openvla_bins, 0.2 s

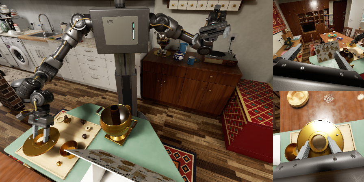R -493 240 656, -14 98 13, -95 -17 24, 58. L 315 -230 558, -53 63 -57, -74 -3 67, 110. Base. Camera 713, -1 -80 -60

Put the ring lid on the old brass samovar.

138 120 112 126 103 110 110 128 128 128 128 128 128 255 128 128 128
